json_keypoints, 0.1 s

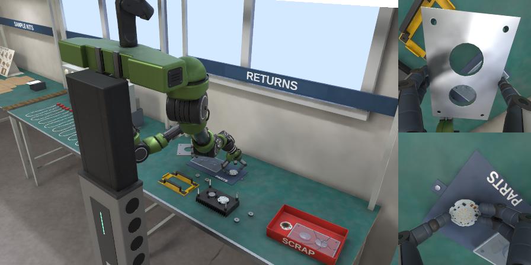R 652 -47 800, 1 -1 -100, -72 70 -1, 43, tips 0 -31 129, 12 30 131, -12 28 131. L 544 150 932, 0 -1 -100, 77 64 -1, 121, tips 0 69 146, 12 -69 147, -12 -69 147. Base. Camera -677 -916 1862, 68 58 -45, 65 -76 0
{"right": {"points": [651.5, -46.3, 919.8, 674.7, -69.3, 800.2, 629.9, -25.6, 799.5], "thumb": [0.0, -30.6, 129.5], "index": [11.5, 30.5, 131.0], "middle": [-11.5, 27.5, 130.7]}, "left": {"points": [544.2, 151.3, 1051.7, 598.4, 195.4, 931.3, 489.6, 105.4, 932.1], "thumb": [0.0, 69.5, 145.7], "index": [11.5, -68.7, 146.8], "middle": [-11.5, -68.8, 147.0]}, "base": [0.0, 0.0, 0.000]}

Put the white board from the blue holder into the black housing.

{"right": {"points": [651.3, -46.4, 920.1, 671.8, -66.8, 800.4, 632.3, -28.3, 799.8], "thumb": [0.0, -25.7, 127.0], "index": [11.5, 26.7, 129.4], "middle": [-11.5, 25.4, 129.6]}, "left": {"points": [544.3, 151.3, 1052.0, 592.9, 190.7, 931.6, 495.4, 110.2, 932.3], "thumb": [0.0, 45.2, 150.0], "index": [11.5, -46.2, 150.8], "middle": [-11.5, -48.7, 150.9]}}
